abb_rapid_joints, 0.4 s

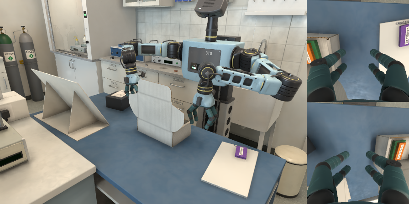R joints 91 60 -90 111 99 -82 -40, 448 -197 999, 0 21 -98, 0 98 21, 34, tips 19 -26 131, 19 25 131, -19 25 131, -19 -25 131. L joints 72 52 -68 112 82 -101 -31, 444 198 991, 1 0 -100, -3 100 0, 51, tips 19 33 131, 19 -34 131, -19 -34 131, -19 34 131. Torso joints 719. Base. Camera 1176 582 1407, -69 -62 -38, -67 74 1
T_ROB_R: MoveAbsJ [91.2,60.1,-89.9,110.8,98.6,-81.6,-39.7], vmax, fine, tool0;
T_ROB_R: g_MoveTo 34.4;
T_ROB_R: Set_thumb [18.5,-25.6,131.4];
T_ROB_R: Set_index [18.6,25.0,131.3];
T_ROB_R: Set_middle [-18.6,25.2,131.0];
T_ROB_R: Set_ring [-18.6,-25.2,131.3];
T_ROB_L: MoveAbsJ [71.7,51.8,-67.8,112.2,81.7,-100.9,-30.7], vmax, fine, tool0;
T_ROB_L: g_MoveTo 50.8;
T_ROB_L: Set_thumb [18.8,33.4,131.4];
T_ROB_L: Set_index [18.6,-33.6,131.5];
T_ROB_L: Set_middle [-18.6,-34.0,130.9];
T_ROB_L: Set_ring [-18.6,33.6,131.2];
Set_torso [718.8];
Set_base [0.0,0.0,0.0];

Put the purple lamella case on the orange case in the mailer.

T_ROB_R: MoveAbsJ [91.2,60.0,-90.0,110.7,98.6,-81.6,-39.7], vmax, fine, tool0;
T_ROB_R: g_MoveTo 34.5;
T_ROB_R: Set_thumb [18.5,-25.2,131.7];
T_ROB_R: Set_index [18.6,25.4,131.4];
T_ROB_R: Set_middle [-18.6,25.9,131.3];
T_ROB_R: Set_ring [-18.6,-25.5,131.4];
T_ROB_L: MoveAbsJ [66.6,76.5,-62.9,117.9,87.1,-96.3,-36.9], vmax, fine, tool0;
T_ROB_L: g_MoveTo 50.9;
T_ROB_L: Set_thumb [18.8,33.6,131.4];
T_ROB_L: Set_index [18.6,-34.0,131.5];
T_ROB_L: Set_middle [-18.6,-33.6,131.6];
T_ROB_L: Set_ring [-18.6,34.3,131.5];
